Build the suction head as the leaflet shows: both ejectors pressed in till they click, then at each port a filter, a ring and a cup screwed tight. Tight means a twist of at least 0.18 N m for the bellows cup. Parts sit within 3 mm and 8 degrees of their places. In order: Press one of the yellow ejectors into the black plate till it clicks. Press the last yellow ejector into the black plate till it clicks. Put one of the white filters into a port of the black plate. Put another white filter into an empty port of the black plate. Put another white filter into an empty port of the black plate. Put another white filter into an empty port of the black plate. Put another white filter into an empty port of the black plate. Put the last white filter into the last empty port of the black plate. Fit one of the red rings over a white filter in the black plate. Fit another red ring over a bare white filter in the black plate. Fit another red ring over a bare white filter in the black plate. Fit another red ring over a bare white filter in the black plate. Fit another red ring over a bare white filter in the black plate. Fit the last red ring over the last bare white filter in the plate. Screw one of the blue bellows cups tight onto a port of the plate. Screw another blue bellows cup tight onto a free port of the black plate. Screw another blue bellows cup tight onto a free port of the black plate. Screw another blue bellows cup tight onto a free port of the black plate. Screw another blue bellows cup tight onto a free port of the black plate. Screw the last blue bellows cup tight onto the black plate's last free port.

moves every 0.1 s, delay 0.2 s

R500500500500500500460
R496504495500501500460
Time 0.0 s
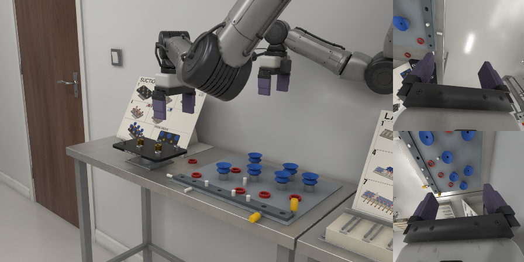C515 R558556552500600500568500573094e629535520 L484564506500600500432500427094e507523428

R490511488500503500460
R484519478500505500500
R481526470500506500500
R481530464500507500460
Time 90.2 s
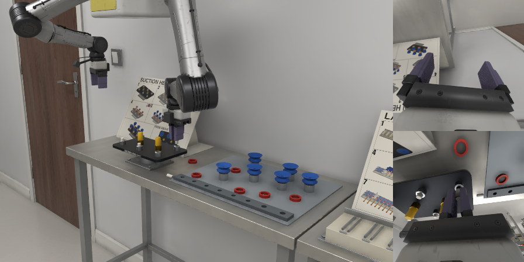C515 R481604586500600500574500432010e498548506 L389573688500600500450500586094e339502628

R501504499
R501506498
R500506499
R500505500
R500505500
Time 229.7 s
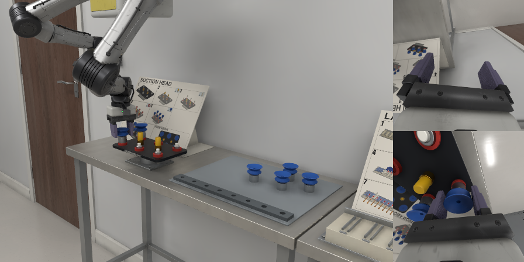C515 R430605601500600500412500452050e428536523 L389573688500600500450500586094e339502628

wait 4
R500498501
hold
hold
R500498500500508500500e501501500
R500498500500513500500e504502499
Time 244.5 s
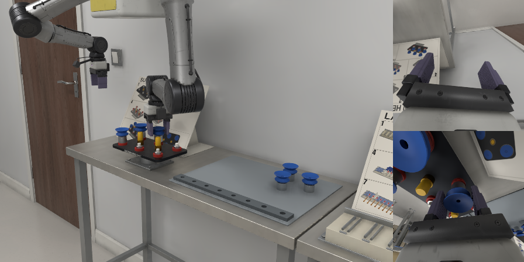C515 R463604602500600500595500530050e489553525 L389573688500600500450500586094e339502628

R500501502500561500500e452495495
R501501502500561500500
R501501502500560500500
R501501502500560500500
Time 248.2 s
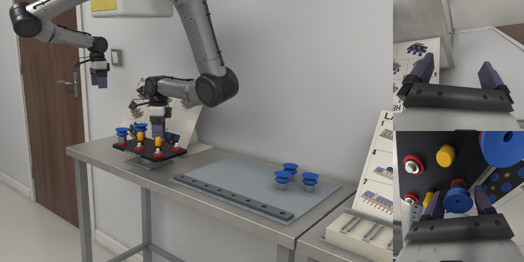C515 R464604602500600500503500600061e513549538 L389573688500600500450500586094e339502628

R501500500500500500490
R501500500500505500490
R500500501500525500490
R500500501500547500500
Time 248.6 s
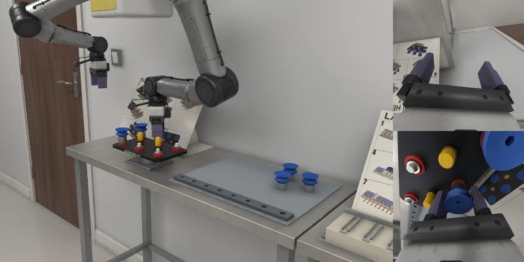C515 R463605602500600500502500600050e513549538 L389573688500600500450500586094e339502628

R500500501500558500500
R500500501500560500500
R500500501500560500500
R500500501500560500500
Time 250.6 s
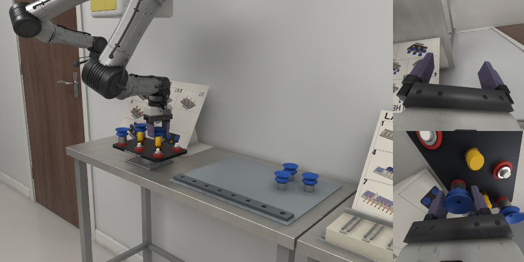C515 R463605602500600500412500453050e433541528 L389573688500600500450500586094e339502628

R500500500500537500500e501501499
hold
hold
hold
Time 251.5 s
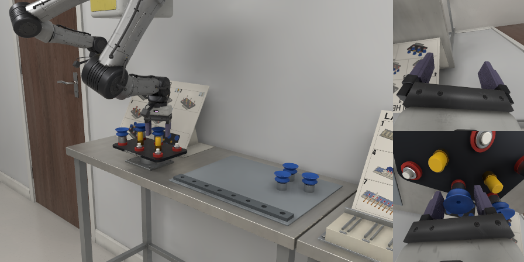C515 R463605602500600500401500517061e433541528 L389573688500600500450500586094e339502628

R502499500500440500500
R501500500500439500500e552519488
R499501500500439500500
R500501500500439500500e553513496
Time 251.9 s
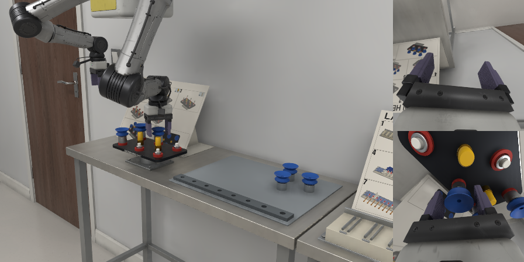C515 R463604602500600500412500452061e446546523 L389573688500600500450500586094e339502628

R501500499500439501500
R501500500500440501500e553508504
R500500500500440501500
R500500500499440500500
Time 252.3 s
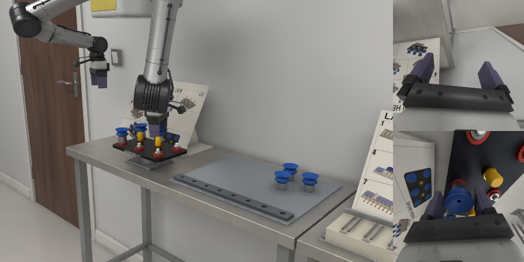C515 R463604602500600500482500402061e467552521 L389573688500600500450500586094e339502628

R500500500500440500500e548500515
R500500500500440501500
R501500500500440501500
R500500501499439500500e543494524
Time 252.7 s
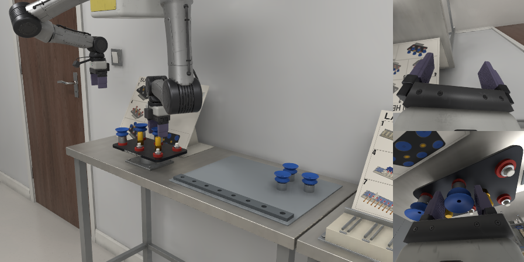C515 R463604602501600500565500424061e488554524 L389573688500600500450500586094e339502628

R499500501500439500500
R500500501500440500500
R500500500499440501500e537487530
R500500501499440500500
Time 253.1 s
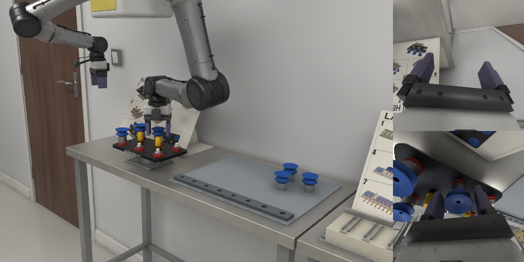C515 R463604602501600500600499503061e506551533 L389573688500600500450500586094e339502628

R501499501500440500500
R499499500500440501500
R499500500499439501500e526480539
R500500501500443500460
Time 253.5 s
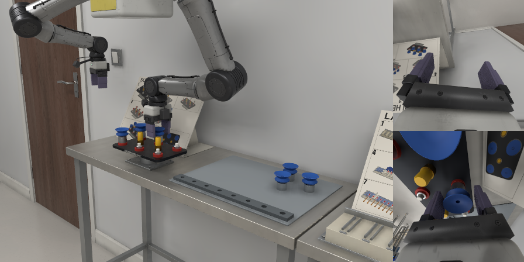C515 R463604602500600500562499579061e521545546 L389573688500600500450500586094e339502628

R501500501500465500460
R500500499499487500460
hold
hold
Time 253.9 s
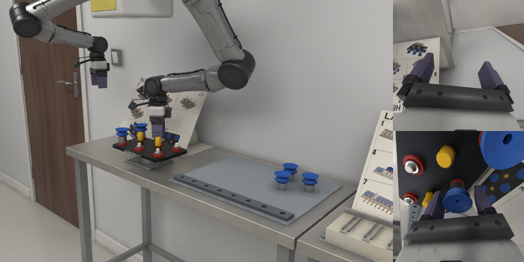C515 R463605602500600500501500600061e530538559 L389573688500600500450500586094e339502628

R500500501500501500460
R500500501501505500490
R500499501501525500490
R500500501500546500490
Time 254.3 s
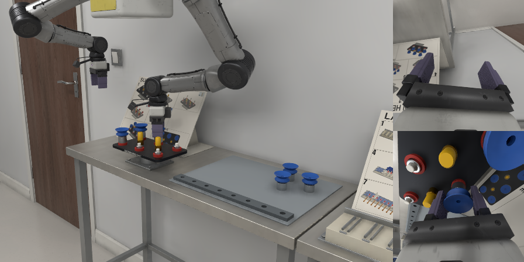C515 R463605602500600500502500600049e530538559 L389573688500600500450500586094e339502628

R500500501501558501500e478518465
R500500501501561500500
R500500501500561500500
R500500502500560500500
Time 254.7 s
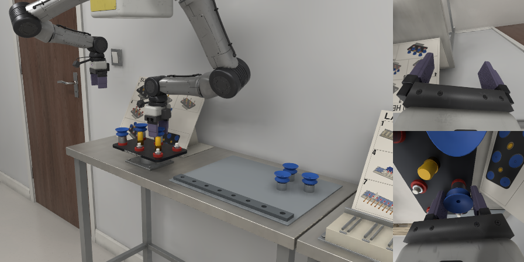C515 R463605602500600500563500578049e524543549 L389573688500600500450500586094e339502628

R500500502501560500500e466513471
R500500502501560500500
R500499502500561500500
R500499502500561500500e460508478
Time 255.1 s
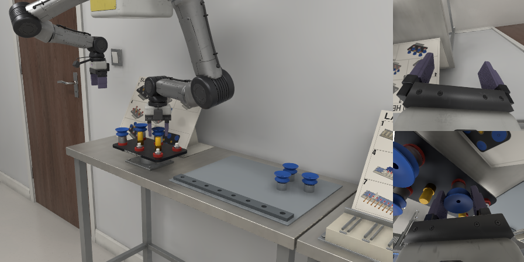C515 R463605602500600500600500501049e510550536 L389573688500600500450500586094e339502628

R500499502500560500500
R501499502500560499500
R501499502500560499500e454501485
R501499501500560499500
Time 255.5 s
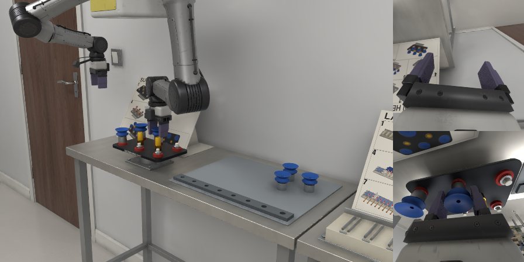C515 R463605602500600500564500423049e493553526 L389573688500600500450500586094e339502628

R501499501500560499500e452496492
R501499501500561500500
R501499501500560500500e450492498
R501499501500560500500
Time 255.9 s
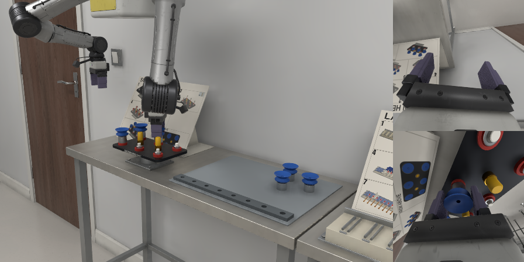C515 R463605602500600500481500402049e473553521 L389573688500600500450500586094e339502628

R501499501500560500500e450487506
R501499501500560500500
R501499501500560500500
R500499501500556500512e455480517
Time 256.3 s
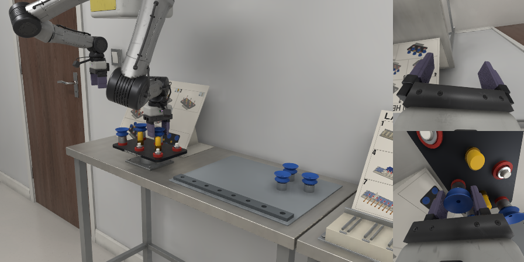C515 R463605602500600500412500453049e451548522 L389573688500600500450500586094e339502628

R500499500500536500500
hold
hold
hold
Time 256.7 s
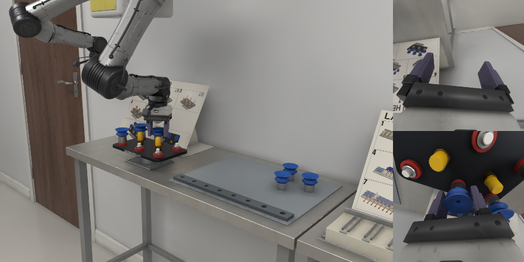C515 R463605602500600500401500516053e434541528 L389573688500600500450500586094e339502628

hold
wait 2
R500501501500476500500e522511491
R500501501500451500500
R502501499500440500500e550521484
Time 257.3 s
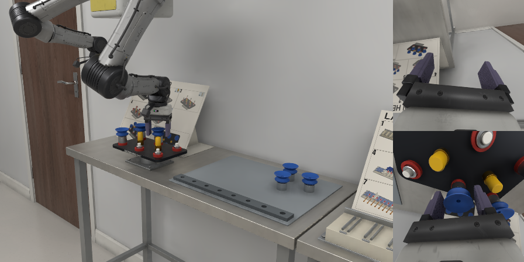C515 R463605602500600500401500515061e433541528 L389573688500600500450500586094e339502628

R500501499500439500500
R500501500500439500500e553515492
R500500500500439500500
R501500500500440501500e553510501
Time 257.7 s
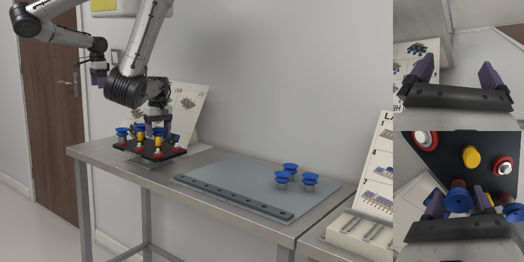C515 R463605602501600500419501442061e451549522 L389573688500600500450500586094e339502628

R500500500499440501500
R500500500500440500500e551505508
R500500500500439500500
R500500500500439501500
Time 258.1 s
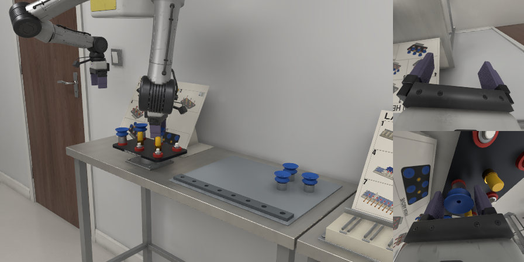C515 R463605602500600500494500400061e473553521 L389573688500600500450500586094e339502628

R500500500499440501500e547498518
R500500500499440500500
R501500500500440500500
R500500501500440501500e541492525
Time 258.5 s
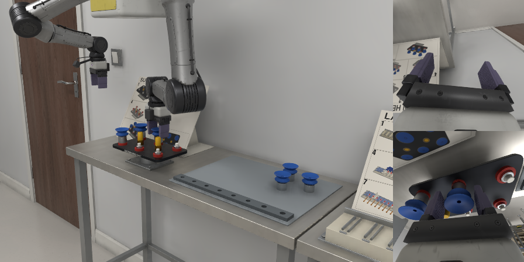C515 R463605602500600500574500432061e493553526 L389573688500600500450500586094e339502628

R500500501500440501500
R500500501500440500500
R499499500500440500500
R500499500499440500500e532483535
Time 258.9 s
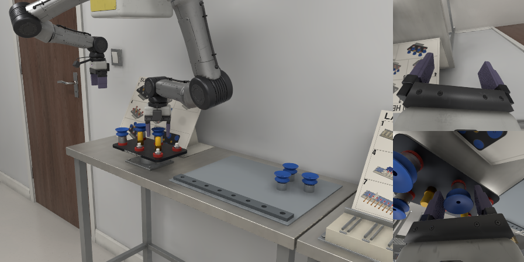C515 R463605602500600500599500514061e511550536 L389573688500600500450500586094e339502628

R501500501499440500500
R500500501499440500500
R499500500500444501460
R500500500500464501460
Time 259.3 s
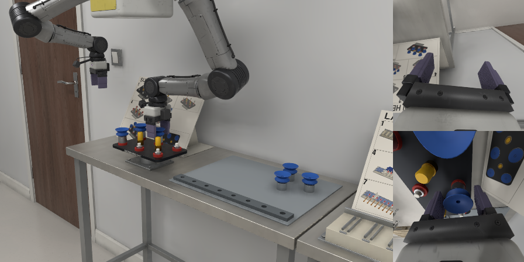C515 R463605602501600500552500585061e524543550 L389573688500600500450500586094e339502628

R501500500500487500460
hold
R499499500500500500460
R500499501500500500490
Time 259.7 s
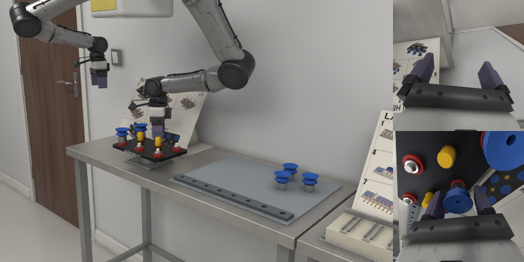C515 R463605602500600500501500600055e530538559 L389573688500600500450500586094e339502628

R500499501500504500490
R500499501500523500490
R500499501500543500500e486514475
R499499501500554500500
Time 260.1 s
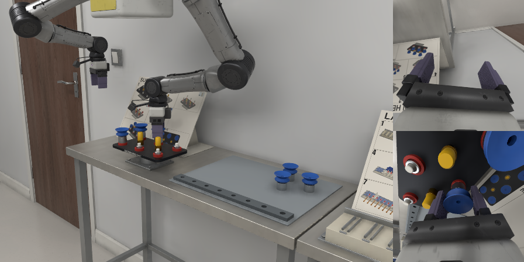C515 R463605602500600500503500600049e529538559 L389573688500600500450500586094e339502628

R500499501500556500500
R500499501500556500500
R500499501501556500500
R500499501501556500500e471513473
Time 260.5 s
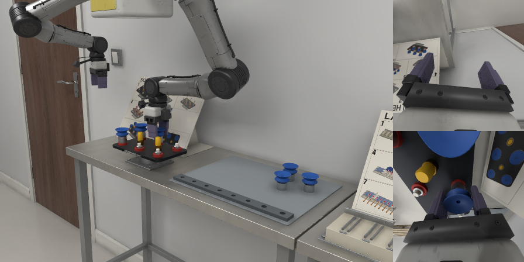C515 R463605602500600500567500575049e521545547 L389573688500600500450500586094e339502628

R500499501500556500500
R500499501500555500500
R500499501500555500500
R500499501500556500500e463506480
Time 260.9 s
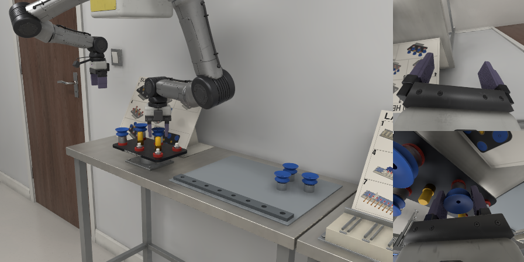C515 R463605602500600500600500502049e509551535 L389573688500600500450500586094e339502628

R500499501500556500500
R500499501501555500500
R500499501500555500500e459500486
R500499501500555500500
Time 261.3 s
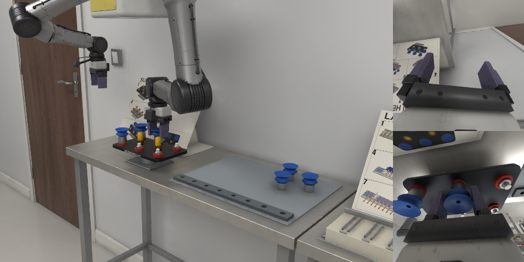C515 R463605602500600500570500429049e492553526 L389573688500600500450500586094e339502628

R501499501500555500500
R501499501500556499500e455496494
R501499501500556499500
R501499501500555500500
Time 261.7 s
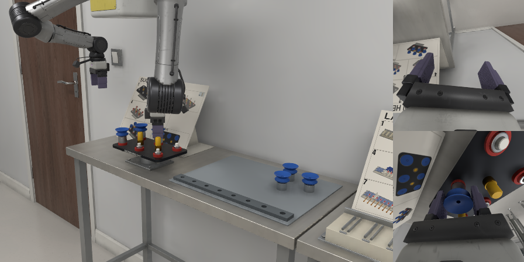C515 R463605602500600500497500400049e474553521 L389573688500600500450500586094e339502628

R500499501500555500500e454489503
R500499501500555500500
R500499501500553500500e457485509
R500499501500544500500
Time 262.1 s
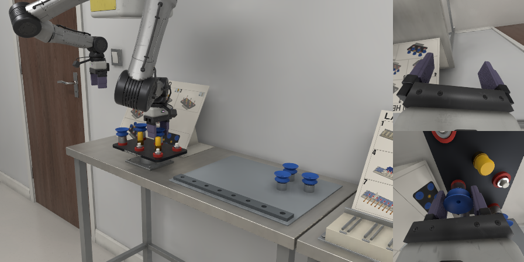C515 R463605602500600500425500434049e454549522 L389573688500600500450500586094e339502628

R500499500500532500500e462483513
R500499500500517500500
R500499500500507500500
hold
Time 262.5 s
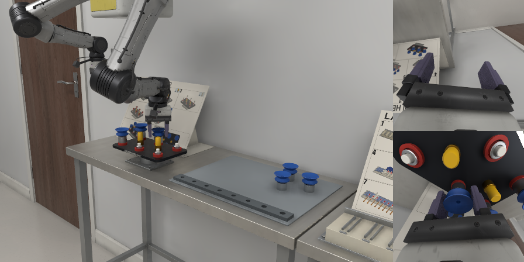C515 R463606602500600500400500491049e437543526 L389573688500600500450500586094e339502628

hold
R500499500500503500512
hold
hold
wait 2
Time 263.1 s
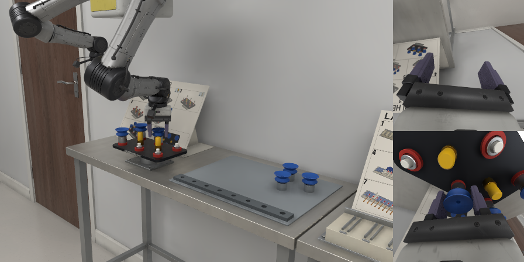C515 R463606602500600500400500495049e435542527 L389573688500600500450500586094e339502628

hold
hold
hold
R500498500
R500488500
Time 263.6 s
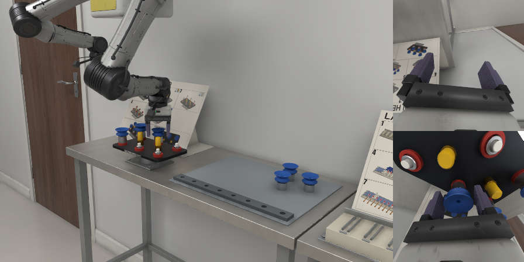C515 R463605602500600500400500497061e435542527 L389573688500600500450500586094e339502628

R501475500500499500507
R508467497500496500500
R517467492500492500500
R529479487500484500500
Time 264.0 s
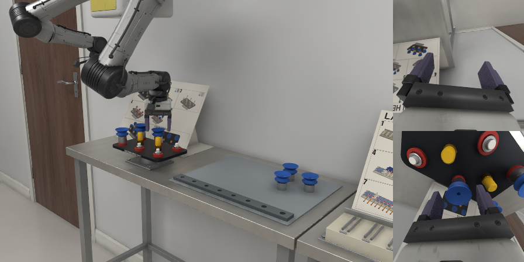C515 R464598602500600500400500496068e433541527 L389573688500600500450500586094e339502628

R537494484500476500500e538517483
R544503482499473499500e549519480
R546506480499472499500e552516479
R546507480500472500500e552512478
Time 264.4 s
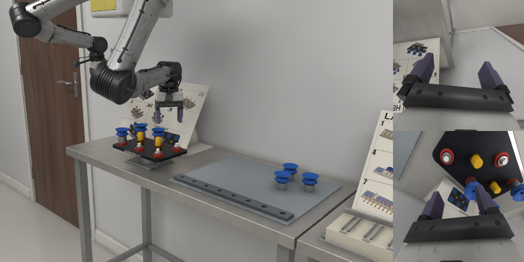C515 R476591596500600500405500470068e441544522 L389573688500600500450500586094e339502628

R546507480500473501500e552508478
R546507481500473500500e552504478
R546507481500473500500e552500478
R545507480500473500500e552497478
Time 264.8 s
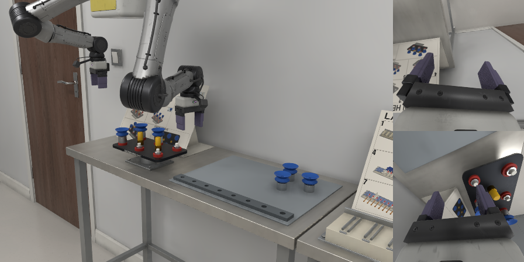C515 R495594587500600500424500435068e462549513 L389573688500600500450500586094e339502628

R545507480500473500500
R546507481500473500500
R546507481500473500500
R546507481500473500500
